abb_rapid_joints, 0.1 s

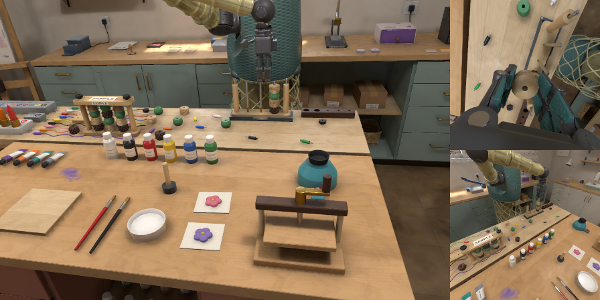R joints 125 33 64 121 -67 -72 -4, 591 -40 1039, 1 0 -100, -99 16 -1, 40. Torso joints 611. Base. Camera 1854 -112 1467, -86 -7 -51, -4 100 -7
MoveAbsJ [125.1,33.4,63.8,120.5,-67.4,-71.7,-4.3], vmax, fine, tool0;
g_MoveTo 40.3;
Set_torso [611.4];
Set_base [0.0,0.0,0.0];

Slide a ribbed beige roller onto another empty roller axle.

MoveAbsJ [127.1,35.4,64.5,124.1,-65.9,-72.6,-2.8], vmax, fine, tool0;
g_MoveTo 30.5;
Set_torso [610.6];
Set_base [-0.1,0.0,0.0];
